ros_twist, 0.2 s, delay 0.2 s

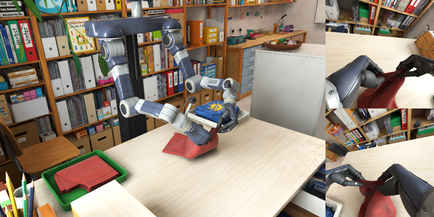R 586 -76 168, -19 82 -53, 93 -3 -38, 0, tips 14 40 125, 20 52 126, 6 52 128, -13 47 122, -28 49 110. L 590 0 166, -27 -73 -62, -93 3 38, 0, tips 15 -38 125, 22 -51 126, 2 -47 126, -13 -47 122, -27 -49 110. Base. Camera 1190 -886 717, -69 62 -38, 68 73 -5

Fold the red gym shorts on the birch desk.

right_twist: {linear: {x: 0.000, y: 0.000, z: 0.000}, angular: {x: 0.00, y: 0.00, z: 0.00}}
right_gripper: {position: 0.000}
right_thumb: {thumb_x: 0.000, thumb_y: 0.000, thumb_z: 0.000}
right_index: {index_x: 0.000, index_y: 0.000, index_z: 0.000}
right_middle: {middle_x: 0.000, middle_y: 0.000, middle_z: 0.000}
right_ring: {ring_x: 0.000, ring_y: 0.000, ring_z: 0.000}
right_little: {little_x: 0.000, little_y: 0.000, little_z: 0.000}
left_twist: {linear: {x: 0.000, y: 0.000, z: 0.000}, angular: {x: 0.00, y: 0.00, z: 0.00}}
left_gripper: {position: 0.000}
left_thumb: {thumb_x: 0.000, thumb_y: 0.000, thumb_z: 0.000}
left_index: {index_x: 0.000, index_y: 0.000, index_z: 0.000}
left_middle: {middle_x: 0.000, middle_y: 0.000, middle_z: 0.000}
left_ring: {ring_x: 0.000, ring_y: 0.000, ring_z: 0.000}
left_little: {little_x: 0.000, little_y: 0.000, little_z: 0.000}
cmd_vel: {linear: {x: 0.000, y: 0.000}, angular: {z: 0.00}}
